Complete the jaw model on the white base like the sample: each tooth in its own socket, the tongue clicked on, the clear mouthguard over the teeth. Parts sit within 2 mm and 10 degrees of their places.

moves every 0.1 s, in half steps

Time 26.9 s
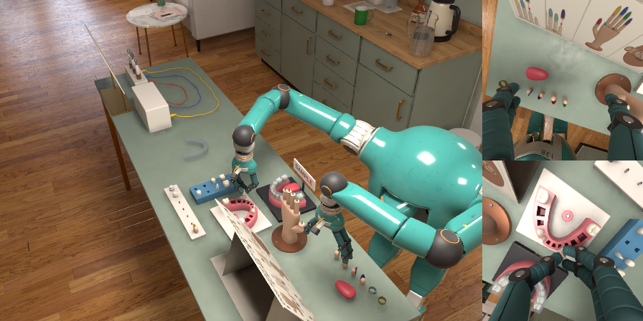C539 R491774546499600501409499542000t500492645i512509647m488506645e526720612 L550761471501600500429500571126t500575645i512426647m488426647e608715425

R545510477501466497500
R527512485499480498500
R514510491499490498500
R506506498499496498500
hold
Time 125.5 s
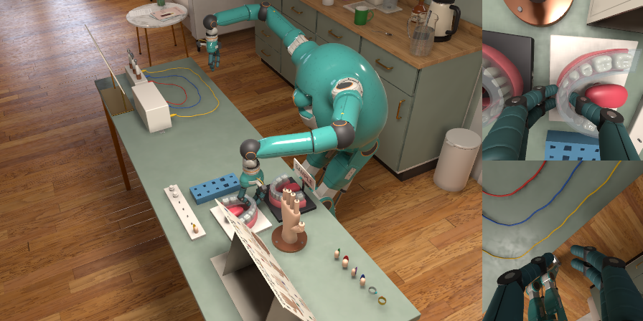C539 R452772779499600500526500597025t500478646i512520647m488520647e519715811 L497786543500600500413500450014t500516645i512485647m488485647e570721551

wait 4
Lt500497499i500503499m500502499
Lt500501500i500501500m500501500
Lt500502500i500498500m500498500
L500500500t500503500i500497500m500497500
Lt500503500i500496500m500496500
hold
Lt500501500
hold
hold
Li500500499
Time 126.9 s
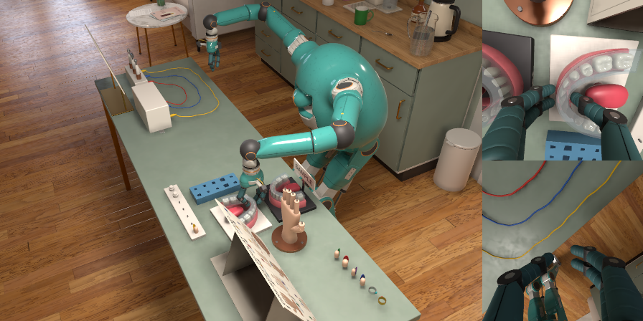C539 R452772779499600500526500597025t500478646i512520647m488520647e519715811 L497786543500600500413500450023t500521646i512481647m488480647e570721551

L500490500
L500470500
L505446509t500508500i500492500m500492500
L516426524t500516500i500483500m500484500
L529418545t500523500i500476500m500477500
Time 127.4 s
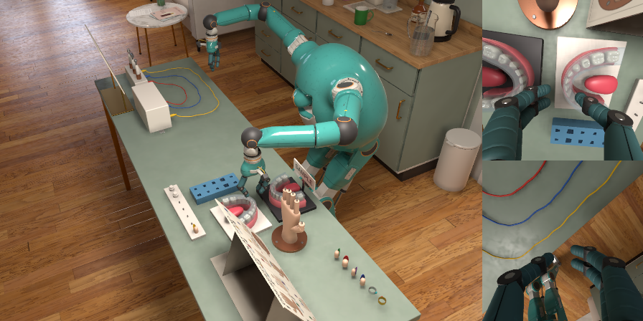C539 R452772779499600500526500597025t500478646i512520647m488520647e519715811 L498776546500600500413500450036t500528646i512474647m488474647e572717551

L543420564t500526500i500473500m500474500
L548432571t500527500i500472500m500472500
L545442568t500528500i500472500m500475500
L538452559t500521500i500481500m500476499
L532464548i500485499
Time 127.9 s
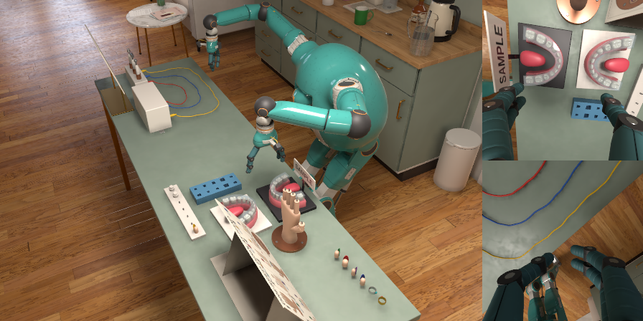C539 R452772779499600500526500597025t500478646i512520647m488520647e519715811 L510757564500600500413500450122t500570646i512432647m488431647e582711551

L524474534t500507499
L516482522
L506490513
L502496506
L501500502500500500500
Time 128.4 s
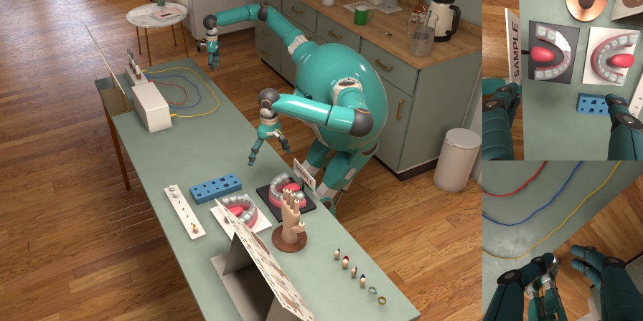C539 R452772779499600500526500597025t500478646i512520647m488520647e519715811 L513754569500600500413500450126t500575645i512426646m488426646e584710551

hold
hold
hold
hold
hold
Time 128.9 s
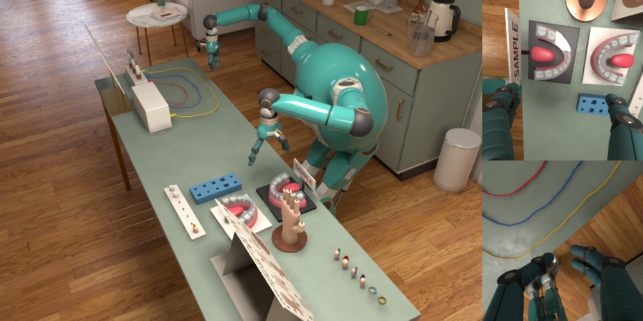C539 R452772779499600500526500597025t500478646i512520647m488520647e519715811 L513754569500600500413500450126t500575645i512426646m488426646e584710551

hold
hold
hold
hold
hold
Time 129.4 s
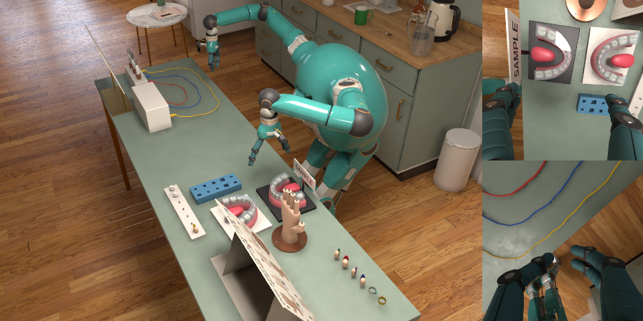C539 R452772779499600500526500597025t500478646i512520647m488520647e519715811 L513754569500600500413500450126t500575645i512426646m488426646e584710551

done
